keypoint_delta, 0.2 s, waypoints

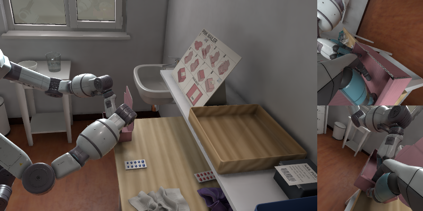R -148 927 1173, 0 100 0, -26 0 97, 0, tips 23 58 151, 23 82 154, 9 56 79. L -151 937 1334, 50 84 19, -11 -16 98, 23, tips 21 -28 153, 23 -89 155, 9 -54 93. Base. Camera 1746, 4 51 86, 100 -8 0

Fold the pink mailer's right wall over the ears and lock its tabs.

R516499487498500500499500501t501511496i502486496m500500500 L518501488499500500498500509t500500500i501504500m500500500 B500500500
